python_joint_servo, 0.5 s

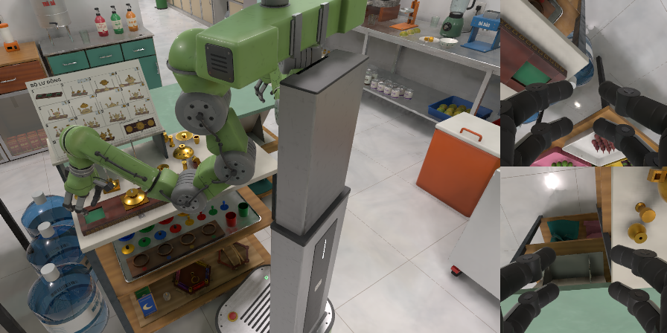R joints 44 -23 72 78 123 150 12, 390 -464 233, 22 -10 -97, 42 91 0, 45, tips 18 -31 147, 18 31 147, -18 30 147, -18 -31 147. L joints 35 -22 59 91 128 142 26, 420 422 213, 28 14 -95, -42 91 0, 21, tips 18 20 144, 18 -17 143, -18 -17 143, -18 17 144. Torso joints 774. Base. Camera -434 659 901, 51 -61 -61, -78 -63 -3
right.servo_j([0.761, -0.402, 1.256, 1.363, 2.149, 2.618, 0.207])
right.gripper.move(0.045)
right.move_thumb(0.018, -0.031, 0.147)
right.move_index(0.018, 0.031, 0.147)
right.move_middle(-0.018, 0.030, 0.147)
right.move_ring(-0.018, -0.031, 0.147)
left.servo_j([0.616, -0.386, 1.029, 1.594, 2.226, 2.484, 0.447])
left.gripper.move(0.021)
left.move_thumb(0.018, 0.020, 0.144)
left.move_index(0.018, -0.017, 0.143)
left.move_middle(-0.018, -0.017, 0.143)
left.move_ring(-0.018, 0.017, 0.144)
torso.move(0.774)
base.move(0.000, 0.000, 0.000)

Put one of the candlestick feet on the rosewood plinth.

right.servo_j([0.761, -0.403, 1.256, 1.364, 2.149, 2.618, 0.206])
right.gripper.move(0.046)
right.move_middle(-0.018, 0.031, 0.147)
right.move_ring(-0.018, -0.032, 0.147)
left.servo_j([0.260, -0.303, 0.759, 1.721, 2.285, 2.209, 0.939])
left.gripper.move(0.035)
left.move_thumb(0.018, 0.026, 0.146)
left.move_index(0.018, -0.026, 0.146)
left.move_middle(-0.018, -0.026, 0.146)
left.move_ring(-0.018, 0.026, 0.147)
